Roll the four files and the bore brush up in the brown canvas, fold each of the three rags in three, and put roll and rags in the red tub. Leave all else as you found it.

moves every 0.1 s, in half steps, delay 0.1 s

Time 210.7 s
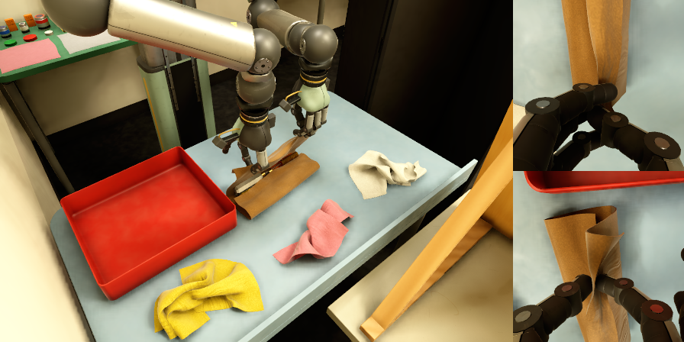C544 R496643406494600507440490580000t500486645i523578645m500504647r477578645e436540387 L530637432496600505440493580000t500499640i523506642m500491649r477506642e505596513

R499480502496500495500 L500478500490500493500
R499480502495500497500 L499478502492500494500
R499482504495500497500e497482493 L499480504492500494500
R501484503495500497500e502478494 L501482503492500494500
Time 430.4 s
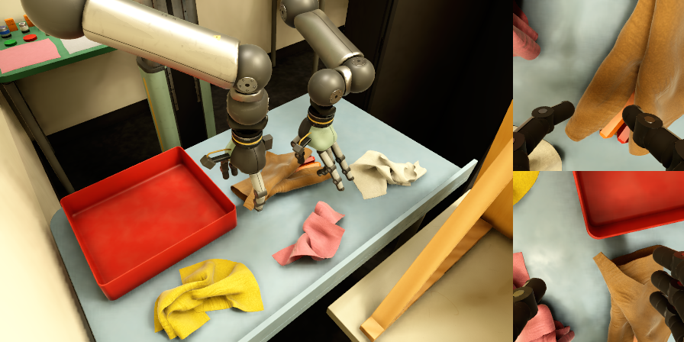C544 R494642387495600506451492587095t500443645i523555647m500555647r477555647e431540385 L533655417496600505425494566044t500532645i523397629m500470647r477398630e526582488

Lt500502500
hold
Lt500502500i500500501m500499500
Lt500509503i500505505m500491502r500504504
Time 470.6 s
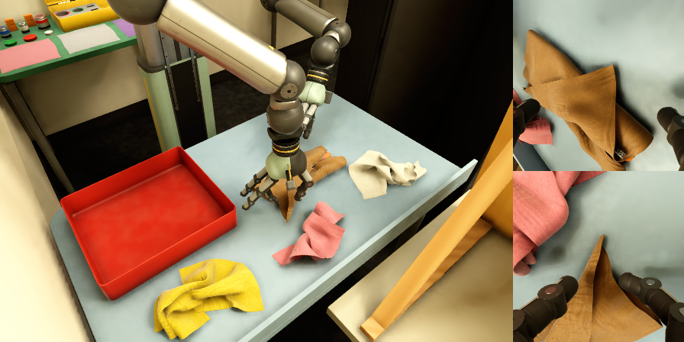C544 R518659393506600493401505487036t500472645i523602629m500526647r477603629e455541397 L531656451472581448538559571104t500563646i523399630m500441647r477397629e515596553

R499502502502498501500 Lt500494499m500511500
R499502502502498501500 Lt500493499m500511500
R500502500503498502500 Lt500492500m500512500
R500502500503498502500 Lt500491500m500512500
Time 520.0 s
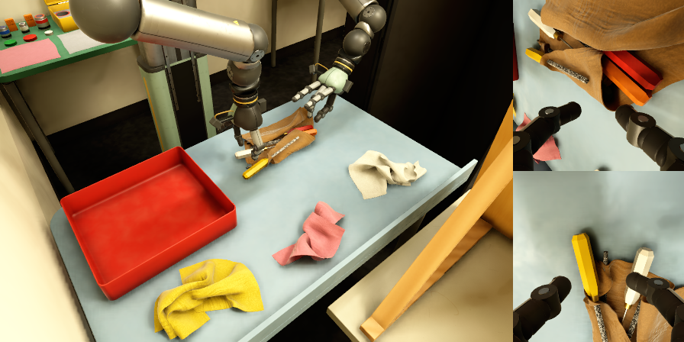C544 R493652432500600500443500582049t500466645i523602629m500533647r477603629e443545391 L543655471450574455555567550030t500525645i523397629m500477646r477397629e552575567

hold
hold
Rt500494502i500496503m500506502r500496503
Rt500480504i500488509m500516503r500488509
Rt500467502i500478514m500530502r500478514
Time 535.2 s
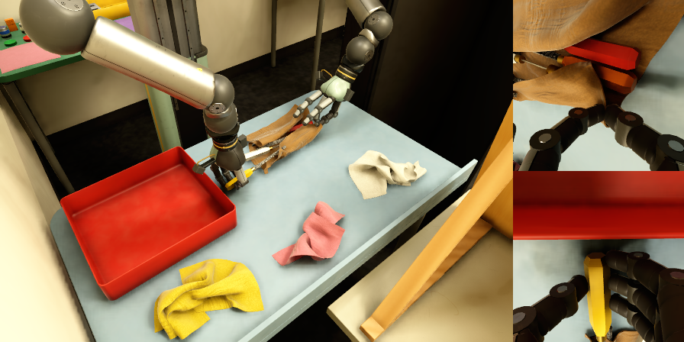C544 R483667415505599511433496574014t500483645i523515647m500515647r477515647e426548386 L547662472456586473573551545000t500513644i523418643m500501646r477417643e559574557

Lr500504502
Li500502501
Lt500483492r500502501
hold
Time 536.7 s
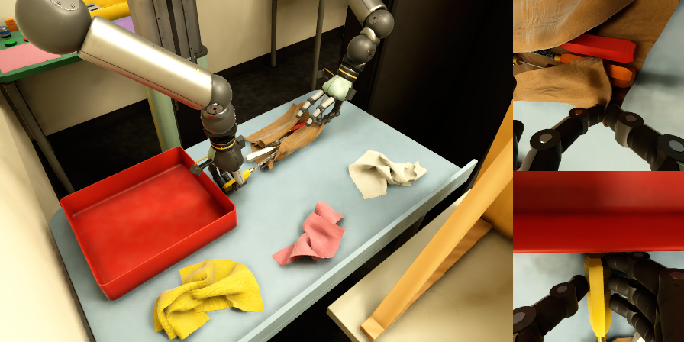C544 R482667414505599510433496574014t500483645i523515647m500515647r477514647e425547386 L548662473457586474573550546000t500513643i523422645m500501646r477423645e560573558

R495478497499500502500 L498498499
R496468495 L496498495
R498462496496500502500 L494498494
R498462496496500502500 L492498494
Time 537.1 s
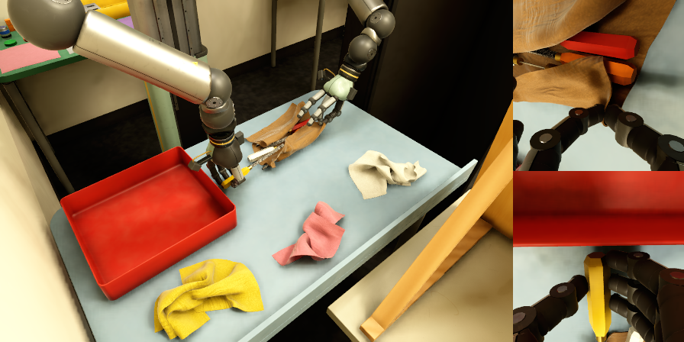C544 R482663413504599510433496574014t500483645i523515647m500515647r477514647e423544384 L549662473457586473573550546000t500513643i523422645m500501646r477423645e560573557

R499464497498500503500 L492498494
R499472497499500504500
R500480500 L497498498
R498488499499500502500 L496498499
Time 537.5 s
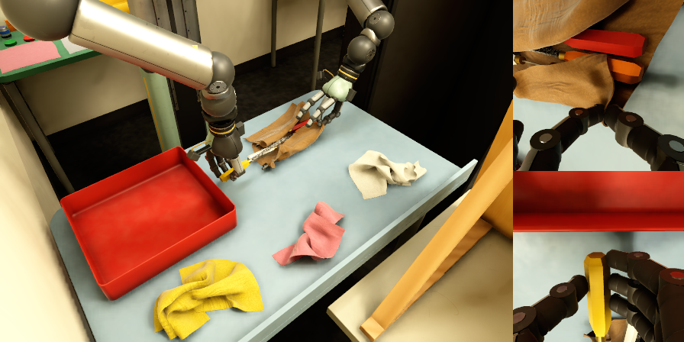C544 R482655412502600508434496575014t500483645i523515647m500515647r477514646e424540383 L548662472457586473573550546000t500513643i523422645m500501646r477423645e560573557

R497496501e506492499
hold
hold
L496500499498500503500
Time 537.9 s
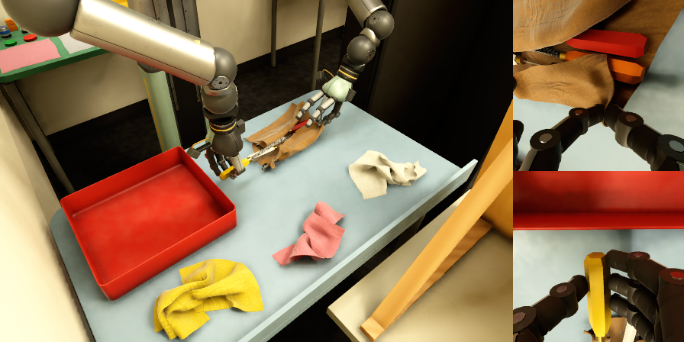C544 R482653412501600507433495574014t500483645i523515647m500515647r477514646e425539383 L548662472457586474573550546000t500513643i523422645m500501646r477423645e560573556

L494500498494498508500t500486495i500493497m500520487r500493497
L491500499492498512500t500495499i500483491m500501496r500483491
L488500499492498512500t500497501i500481489m500491500r500477486
L490500501492498512500t500502502i500485490m500487501r500482487
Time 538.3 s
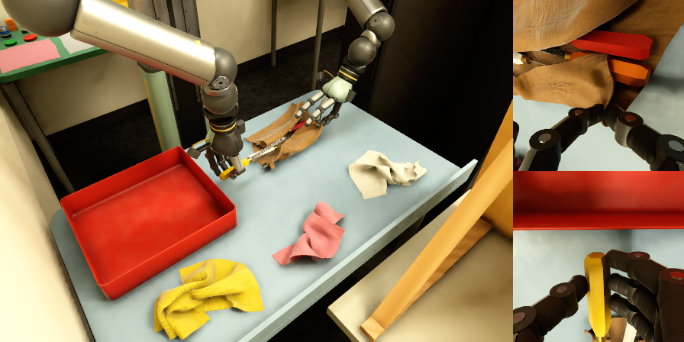C544 R482653412501600507433495575014t500483645i523515647m500515647r477514646e425539383 L547662471454584471571554545000t500513644i523419643m500500646r477419644e559574557

L491498499493498510500t500501502i500491493
L493498500493498510500t500505501i500495495m500491500
L493498500493498507500t500501500i500496496m500498500
L493498503494498508500t500504500i500497497m500497500
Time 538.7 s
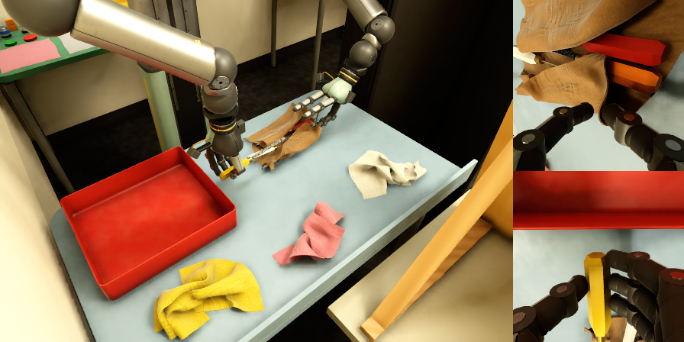C544 R482653412501600507433495575014t500483645i523515647m500515647r477514646e425539383 L545662471447577465565563542009t500513645i523400632m500487647r477398630e558575557

L493498503494500508500t500502500i500498498m500499500
L494496501496500507500t500505500m500496500
L496498499497500505500t500501500m500499500
L496498499497500505500t500504500m500497500
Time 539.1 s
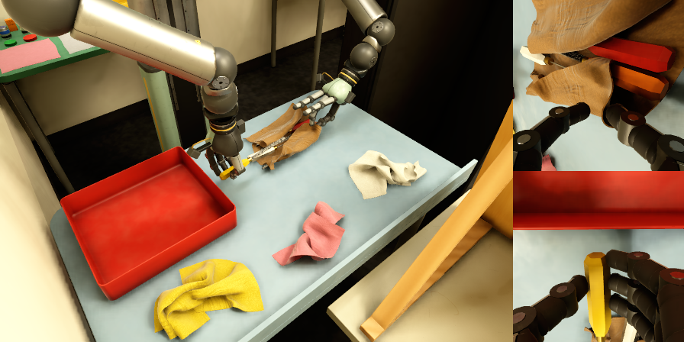C544 R482653412501600507433495575014t500483645i523515647m500515647r477514646e425539383 L544662471443573462560569540015t500517645i523402633m500484647r477398629e558575557

Lt500507500i500497498m500494500
L496498502t500510500m500491500
Lt500510500i500496496m500490500
Li500497497
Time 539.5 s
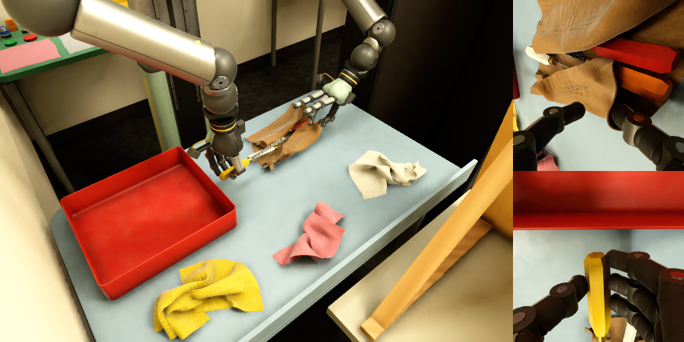C544 R482653412501600507434495575014t500483645i523515647m500515647r477514646e425539383 L544662471441571461559571539023t500521645i523401633m500480647r477398629e558575557

hold
Lm500499500
hold
Lt500501500m500499500
L493496500498500503500t500503500m500497500
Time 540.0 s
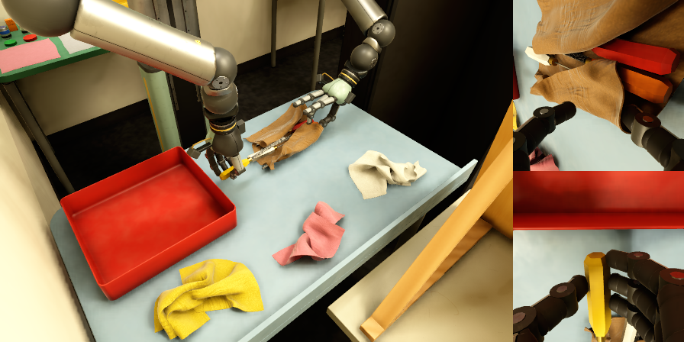C544 R482653412501600507433495575014t500483645i523515647m500515647r477514646e425539383 L544662471441571461559571539040t500530645i523398629m500472647r477398629e558575557

L487494498497500505500t500501500m500499500
L482492498497500505500t500504500m500496500
L479488496495500504500
L478486497
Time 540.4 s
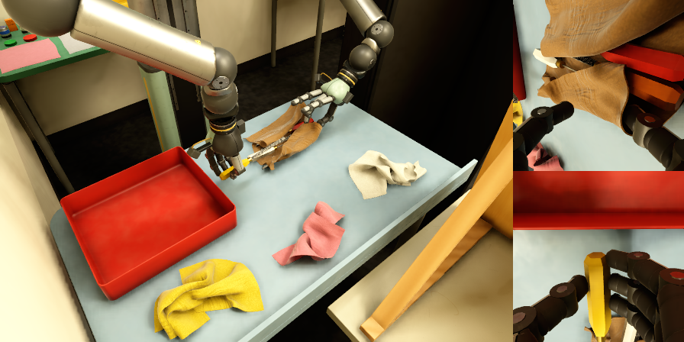C544 R482653412501600507433495575014t500483645i523515647m500515647r477514646e425539383 L542661471439568460557573538044t500531645i523398629m500470647r477398629e557576557

L477484499499500502500
L478484500m500499500
L479486498
L478490497
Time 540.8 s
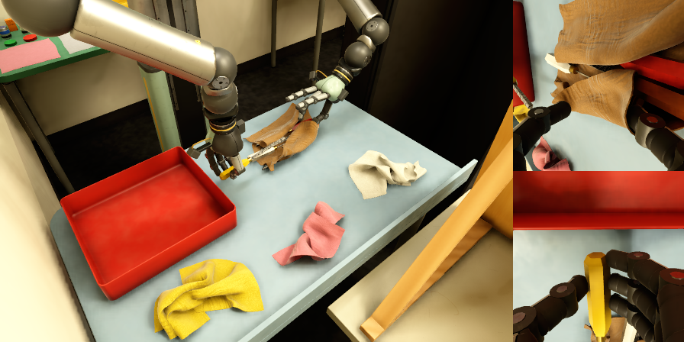C544 R482653412501600507433495575014t500483645i523515647m500515647r477514646e425539383 L537658470438567459556574537049t500534645i523398629m500467647r477398629e556576559

L479492496
L480492494
L480492494
L483494496
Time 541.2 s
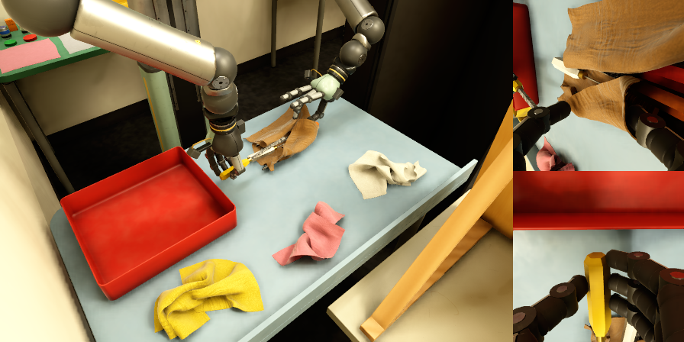C544 R482653412501600507434495575014t500483645i523515647m500515647r477514646e425539383 L533656469438567459556574537049t500534645i523398629m500467647r477398629e555576561

L489496498
L494498498
hold
hold
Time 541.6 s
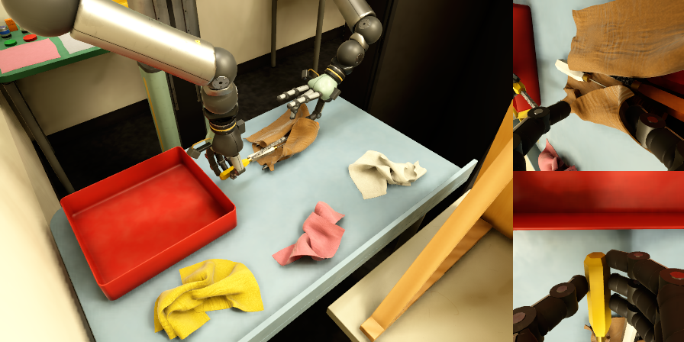C544 R482653412501600507433495575014t500483645i523515647m500515647r477514646e425539383 L531656468438567459556574537049t500534645i523398629m500467647r477398629e554577561

hold
Lt500496500m500504500
Lt500494500m500505500
Lm500505500
Lt500494500m500505500
Lt500494500m500505500
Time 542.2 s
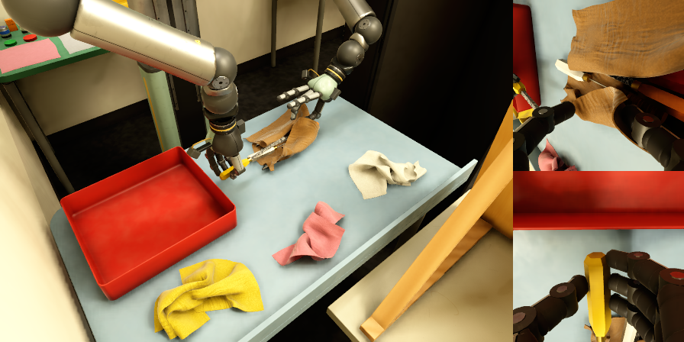C544 R482653412501600507433495575014t500483645i523515647m500515647r477514646e425539383 L531656468438567459556574537041t500530645i523398629m500471647r477398629e554577561

Lt500494500m500505500
Lt500494500m500505500
Lt500494500m500505500
Lt500494500m500505500
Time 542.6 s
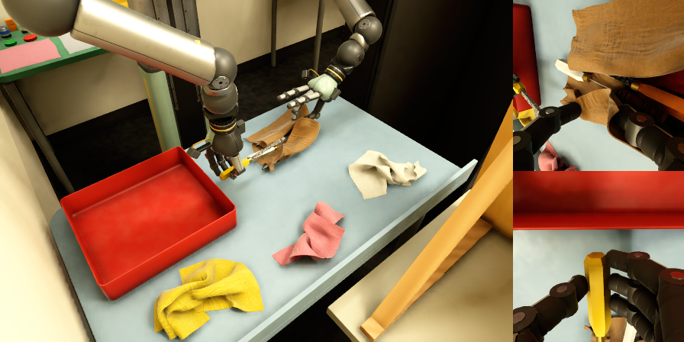C544 R482653412501600507433495575014t500483645i523515647m500515647r477514646e425539383 L531656468438567459556574537027t500523645i523398629m500478647r477398629e554577561

Lt500494500m500505500
Lt500494500m500505500
Lt500494500m500505500
Lt500494500m500505500
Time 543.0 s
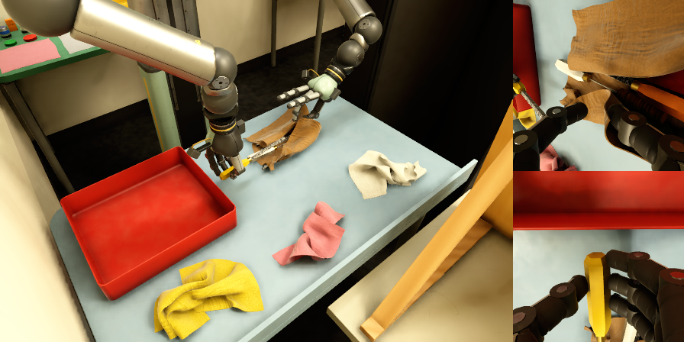C544 R482653412501600507434495575014t500483645i523515647m500515647r477514646e425539383 L531656468438567459556574537017t500517645i523398629m500483647r477398629e554577561

Lt500494500m500505500
Lt500494500m500505500
Lt500494500m500505500
Lt500494500m500505500
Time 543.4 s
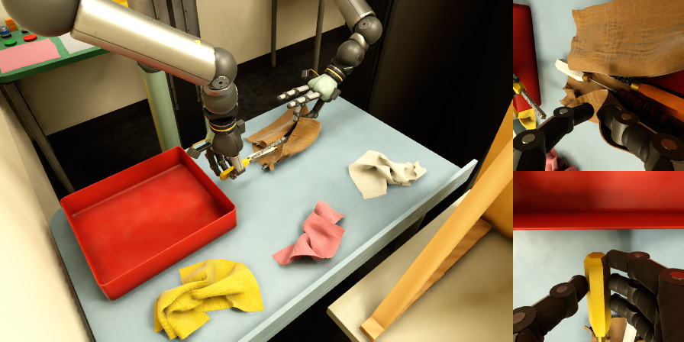C544 R482653412501600507433495575014t500483645i523515647m500515647r477514646e425539383 L531656468438567459556574537003t500510645i523398629m500489647r477398629e554577561

Lt500494500m500505500
L499500502t500494499m500506499
L499502502m500508499
L499504502t500493496m500509496r500501501
L501504503t500487494i500505504m500518492r500505504
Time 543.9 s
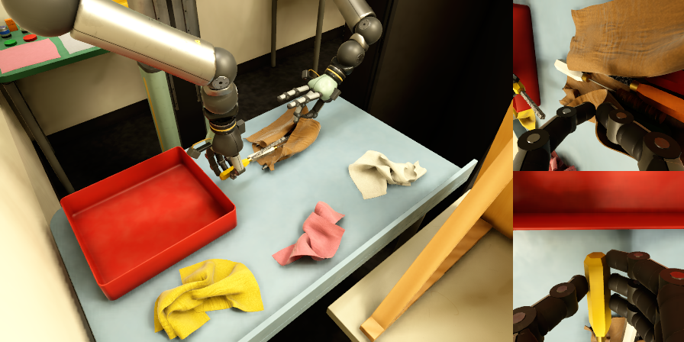C544 R482653412501600507433495575014t500483645i523515647m500515647r477514646e425539383 L531656468438567459556574537000t500507647i523398629m500490648r477398629e554577561

L501504503t500481491i500506505m500526486r500506505
L501506503t500481490i500506505m500527485r500506505
L501506503i500506505m500527486r500506505
L501504503t500483491i500507505r500507505
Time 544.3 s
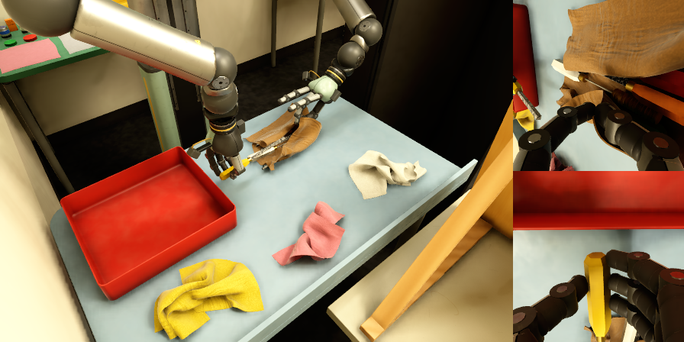C544 R482653412501600507433495575014t500483645i523515647m500515647r477514646e425539383 L532658469438567459556574537000t500505646i523403634m500491648r477403634e554577560

L501504503i500507505m500524487r500507505
L501504503i500507504r500507504
Li500507504r500507504
L499500502i500507504r500507504
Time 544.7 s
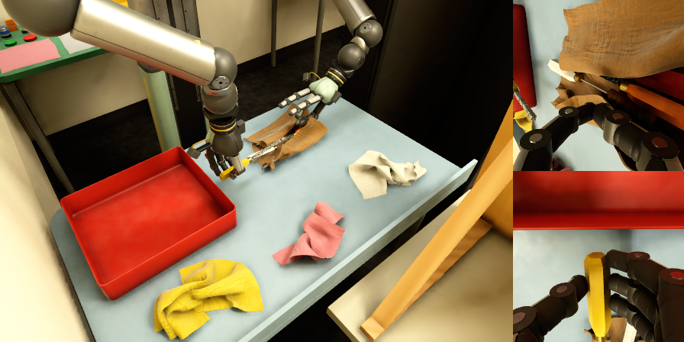C544 R482653412501600507433495575014t500483645i523515647m500515647r477514646e425539383 L533659469438567459556574537000t500503645i523411639m500492648r477411639e554577560

Li500507504r500507504
Li500507503r500507503
Li500505502
Li500503501r500503501
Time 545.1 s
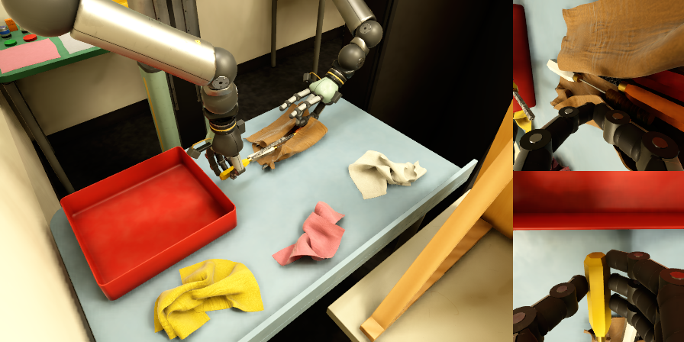C544 R482653412501600507433495575014t500483645i523515647m500515647r477514646e425539383 L533659469438567459556574537000t500503645i523419644m500492648r477419644e554577560

hold
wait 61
R498496499 L496494502502496497500
R497494498 L496490502503494495500t500489494i500495498m500521489r500495498
R498490496 L493486503507490490500t500499498i500487493m500509495r500487493
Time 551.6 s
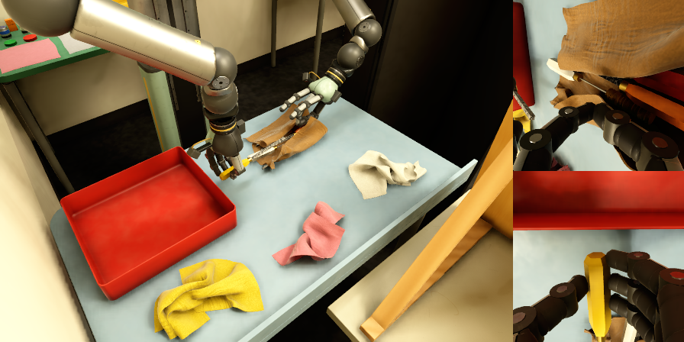C544 R482653412501600507434495575014t500483645i523515647m500515647r477514646e425539383 L532659469440568459556573539000t500503645i523422645m500492648r477422645e554577561

R497488493 L493482503511486488500t500503500i500482490m500504499r500482490e487498527
R497486493 L491480503512482486500t500506500i500484489m500499499r500484489
R497488493 L491480503512480486500t500502500i500487490m500501499r500487490
R497490493 L492482502512480486500t500504500i500495496m500498499r500495495
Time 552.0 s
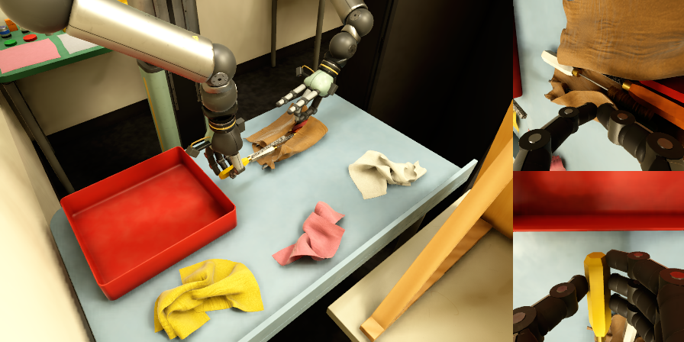C544 R482651410501600507433495575014t500483645i523515647m500515647r477514646e424537382 L531655470451576458557565550000t500508645i523403634m500492647r477403634e551576567

R497490493 L492488502510482488500t500502500i500497498m500500499r500497498
R498492496 L493494500509482489500t500505500i500496496m500496500r500497498
R498494496 L493496500510482492500t500502500m500499500r500496496
R498496496 L491498499512480493500t500504500i500496496m500496501r500496497
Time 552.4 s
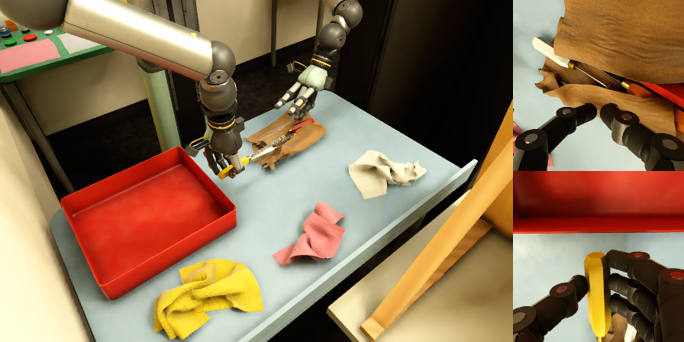C544 R481649409501600507433495575014t500483645i523515647m500515647r477514646e423536382 L531653470462583458555556562002t500511645i523401632m500491646r477401633e549575571

R499494494 L489498498511478495500t500505500i500496496m500495500
R499494494 L491498499511476495500i500496496
R498494496 L491498499511474495500t500501500m500499500
R498496496 L489500498511472495500t500502500m500498500
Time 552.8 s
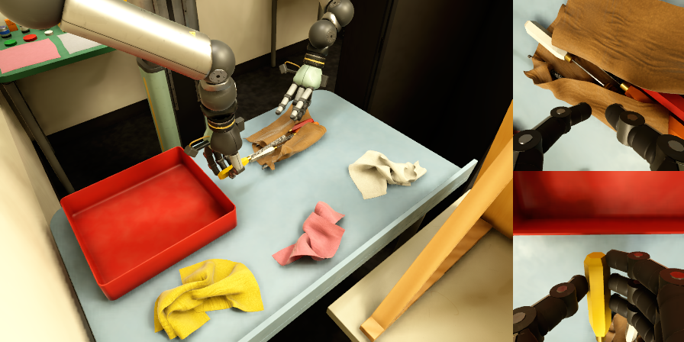C544 R481649408501600507434495575014t500483645i523515647m500515647r477514646e423535381 L529653469474588460544547576012t500516645i523402633m500486646r477398630e546577572

R498496496 L488500497512470496500
R498496496 L489500495509468497500t500502500i500496496m500498500
R498496496 L489500495509466497500
R498496496 L489500498509466497500
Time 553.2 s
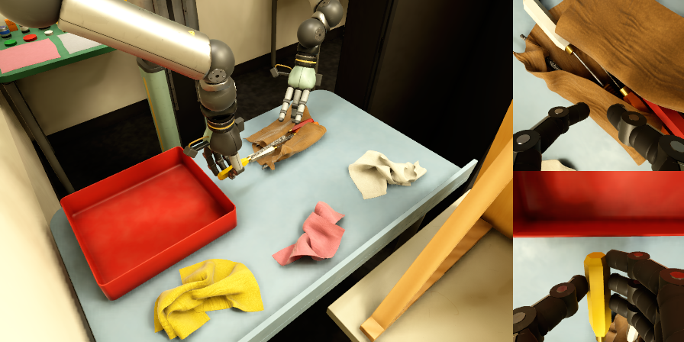C544 R481648407501600507433495575014t500483645i523515647m500515647r477514646e423535381 L528654468485592463526540588015t500517645i523402633m500484647r477398629e541580571

R498494496 L488498497507466497500t500501500m500499500
R499494497 L489500495507466497500i500496496
R499496497 L489500495507464497500t500501500m500499500
R499496497 L489500495504464498500t500501500m500499500
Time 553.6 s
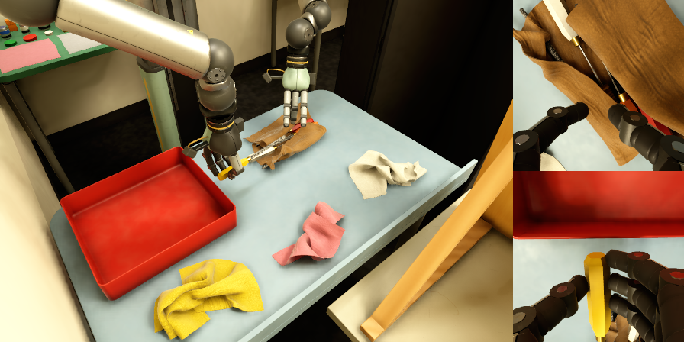C544 R481647406501600507433495575014t500483645i523515647m500515647r477514646e422534381 L526654467497594466502534594017t500518645i523402633m500483647r477398629e535584570

R498496496 L488500497502466497500
L489500495502466497500i500496496
R498496499 L491500496502466497500t500501500m500499500
R499496497 L491500496499466497500
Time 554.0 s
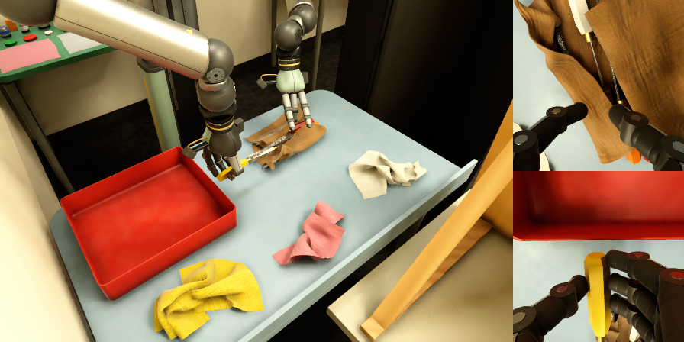C544 R481647405501600507433495575014t500483645i523515647m500515647r477514646e422534381 L524654466507595469478532592018t500519645i523402633m500483647r477398629e529587570

R499496497 L491500496498468496500
R499496497 L491500496498470496500t500502500i500496496m500499500
R499496497 L492500497498472499500
L492500497498472499500
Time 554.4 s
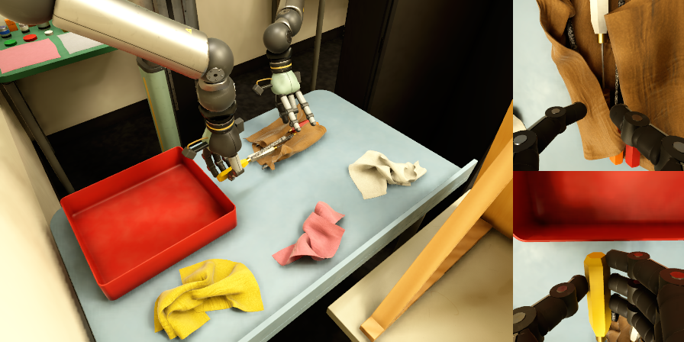C544 R481646404501600507434495575014t500483645i523515647m500515647r477514646e422533381 L522655465516594471457533584021t500520645i523403634m500482647r477398629e534585569

R498496499 L491500496497474498500m500499500
L493500496497476498500i500496497
R498498499 L494500498497478498500m500499500
R498498499 L492500497497482498500t500501500m500499500
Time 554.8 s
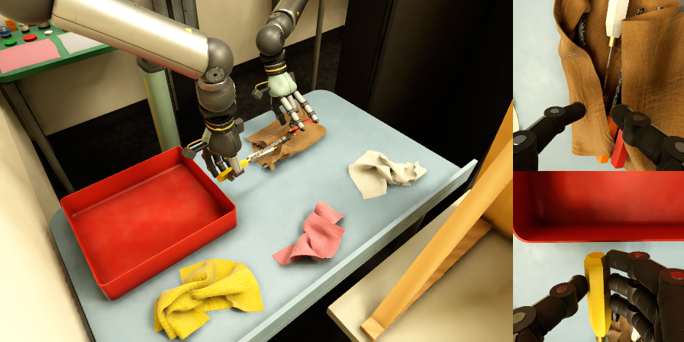C544 R481646403501600507433495575014t500483645i523515647m500515647r477514646e422533380 L521655464522594473442535574022t500521645i523402633m500481647r477398629e542584562

L494500498497484498500i500496496
L494498498498486499500m500499500
L494498501498490499500i500496497
R500496500i500487495r500490496 L494500501498492499500i500497498
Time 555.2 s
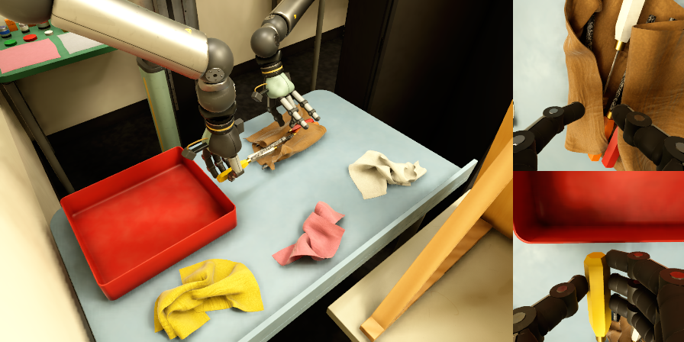C544 R481646403501600507433495575014t500483645i523515647m500515647r477514646e422533380 L520655464526593474434537566024t500522645i523401632m500480647r477398629e549583555

Li500497497
R499498502
Li500498498
hold
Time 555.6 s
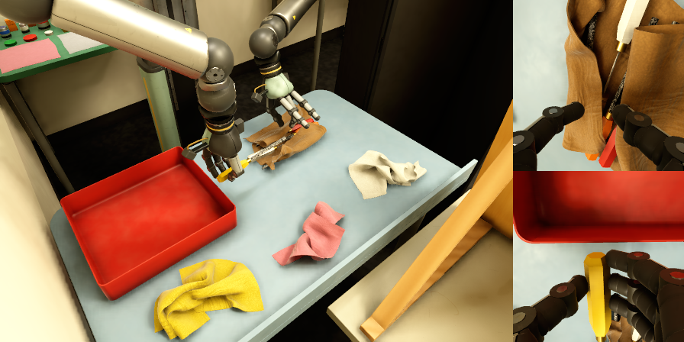C544 R481646403501600507433495575014t500483645i523515647m500515647r477514647e422533380 L520655464528593475433537564024t500522645i523400631m500480647r477398629e550582553

hold
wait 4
L499502494501498503500t500502500m500499500
L503508488504498505500t500501500
L508516484509496508500t500502500m500498500
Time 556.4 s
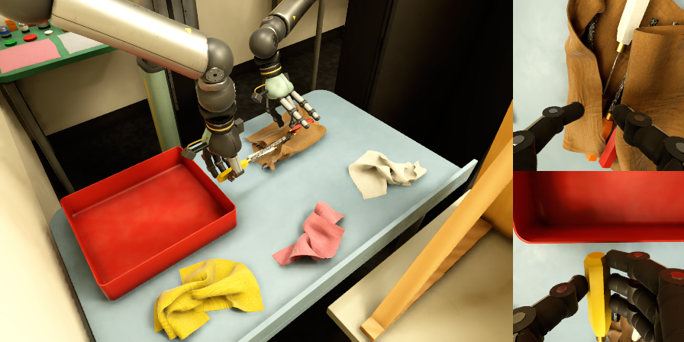C544 R481646403501600507434495575014t500483645i523515647m500515647r477514647e421533380 L520655463527593475433537564025t500522645i523399631m500480647r477398629e548583554

L510522481509496511500t500501500m500499500
R499498502 L511526483508496510500t500502500m500498500
L510524485506496506500
L507522490
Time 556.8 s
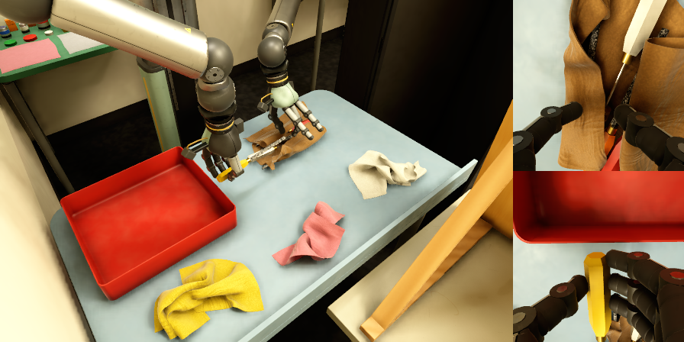C544 R481646403501600507433495575014t500483645i523515647m500515647r477514647e422533380 L522660459520596482428527564028t500524645i523399630m500478647r477398629e528592557

L505522496
L504518498
L501512498
L502506497497500498500
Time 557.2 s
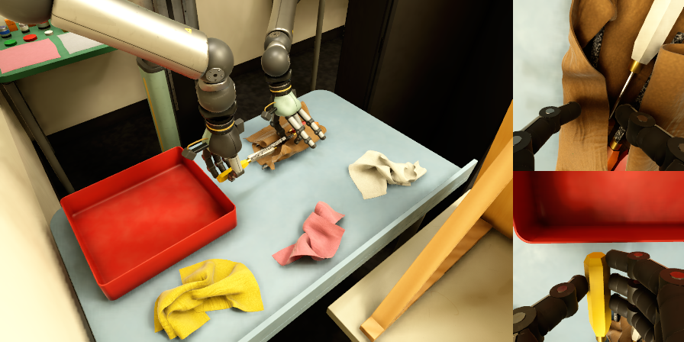C544 R481646403501600507434495575014t500483645i523515647m500515647r477514647e422533380 L523665457519597483427526563030t500525645i523399630m500477647r477398629e525593555

L506500494496500495500
L509498494494500494500
L508498491493500493500
L507500493494500494500
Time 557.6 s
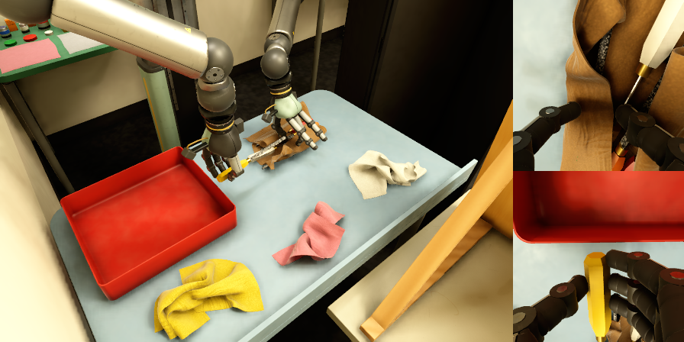C544 R481646403501600507433495575014t500483645i523515647m500515647r477514647e422533380 L525666456522596481428529563030t500525646i523399630m500477647r477398629e528593554

L505500496496500495500t500500499
hold
L502500501
hold
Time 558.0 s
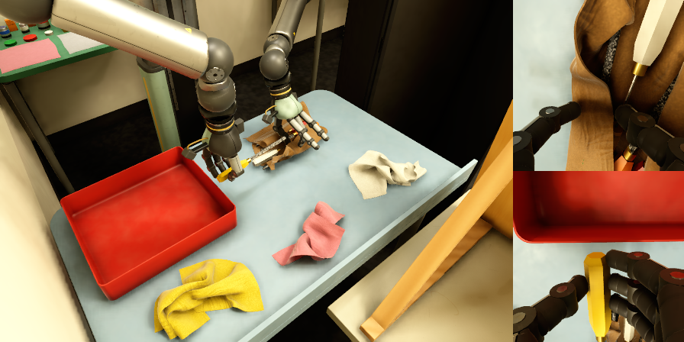C544 R481646403501600507433495575014t500483645i523515647m500515647r477514647e422533380 L526666455526594478429534562030t500524645i523399630m500477647r477398629e533591552

hold
hold
hold
L495496497t500503501m500498500
L493496493
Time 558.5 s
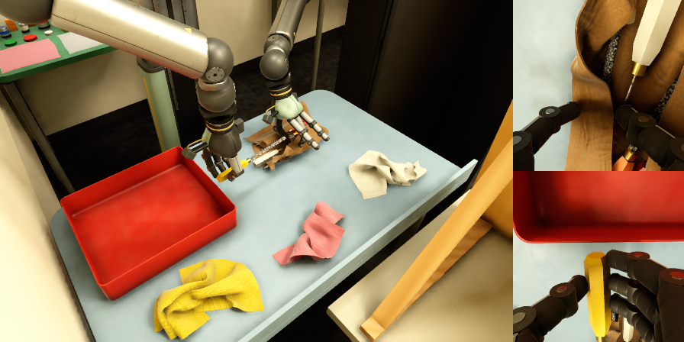C544 R481646403501600507433495575014t500483645i523515647m500515647r477514647e422533380 L526666455525594478429534562030t500524644i523399630m500477647r477398629e533591552

L490494486t500506501m500496500
L491492482t500501500m500499500
L492492480t500504500m500496500
L492494480t500501500m500499500
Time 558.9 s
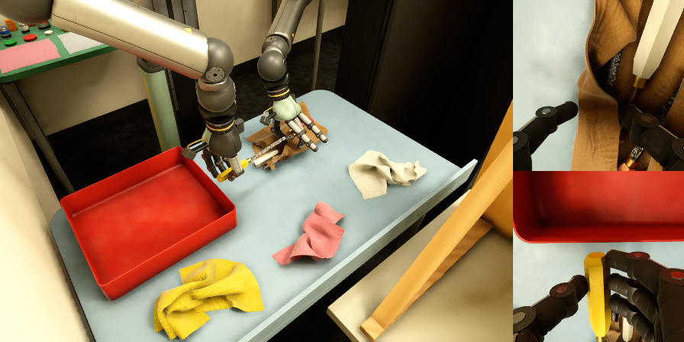C544 R481646403501600507433495575014t500483645i523515647m500515647r477514647e422533380 L524665451526594478429534562037t500528645i523399630m500474647r477398629e533592549

L496496481t500504500m500496500
L500498481t500501500m500499500
L503498478t500504500m500496500
L507498476t500501500m500500499
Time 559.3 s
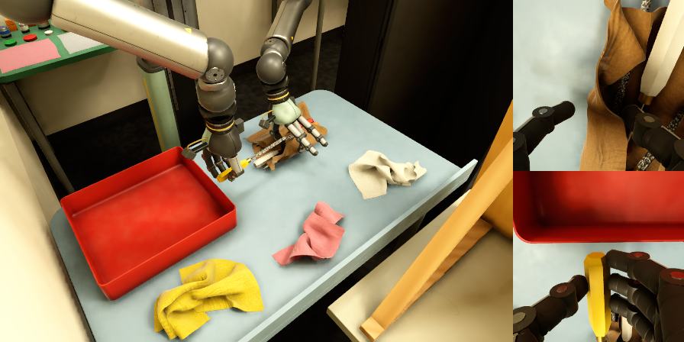C544 R481646403501600507433495575014t500483645i523515647m500515647r477514647e422533380 L524664446525594478429534562042t500531645i523399630m500471647r477398629e532593545

L512496474t500504500m500496500
L514496476t500501500m500499500
L518496481t500504500m500496500
L519492482t500501500m500499500
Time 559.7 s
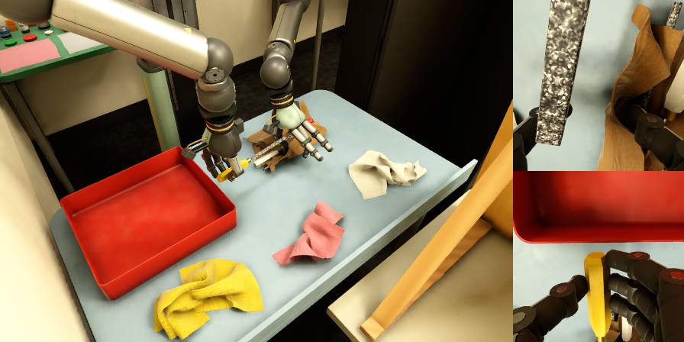C544 R481646403501600507433495575014t500483645i523515647m500515647r477514647e422533380 L527664441525594478429534562047t500533645i523399630m500468647r477398629e529594541

L524490485t500504500m500496500
L528492487t500507500m500493500
L527496492t500510500m500490500
L526498493
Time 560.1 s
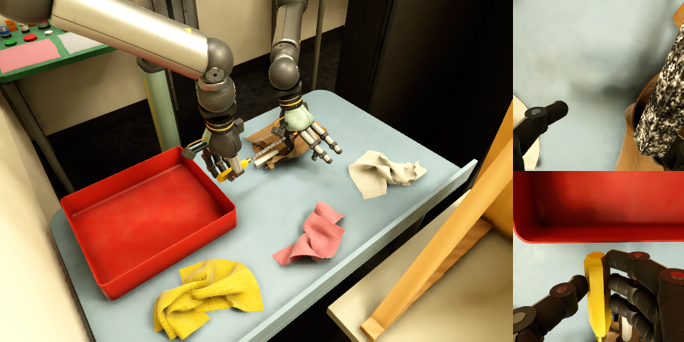C544 R481646403501600507433495575014t500483645i523515647m500515647r477514647e422533380 L532663437525594478429534562057t500538645i523399630m500463647r477398629e527595539

L526500498
L524500499
L522500500
L514498500
